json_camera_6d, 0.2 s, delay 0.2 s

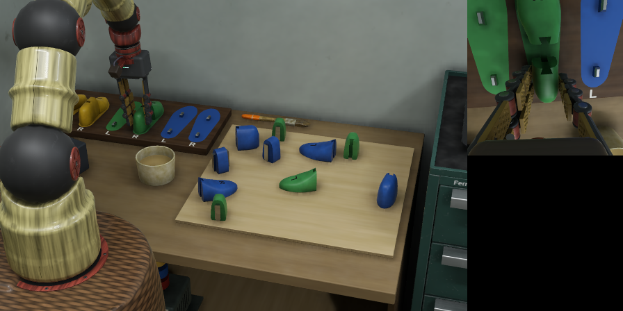R -245 -103 2023, 9 85 51, 95 8 -29, 34. Base. Camera 1822, -2 -85 -53
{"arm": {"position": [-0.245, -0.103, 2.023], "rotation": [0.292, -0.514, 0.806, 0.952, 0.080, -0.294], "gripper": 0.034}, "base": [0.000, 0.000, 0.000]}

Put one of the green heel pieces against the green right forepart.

{"arm": {"position": [-0.245, -0.102, 2.023], "rotation": [0.293, -0.509, 0.809, 0.953, 0.085, -0.291], "gripper": 0.075}, "base": [0.000, 0.000, 0.000]}
